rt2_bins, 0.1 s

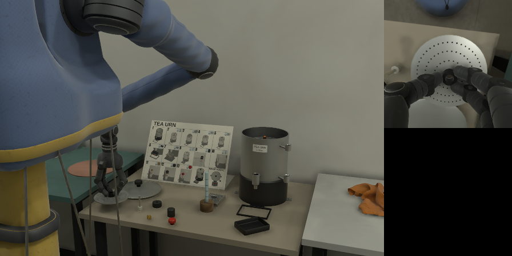R 520 185 73, 0 0 -100, -19 98 1, 14, tips 0 -20 176, 15 19 177, -15 15 177. Base. Camera -774 -907 779, 85 46 -26, 48 -88 -1

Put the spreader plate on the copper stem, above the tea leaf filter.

0 131 125 145 128 128 128 255 128 129 128 128 127 128 128 127 128 128 128 128
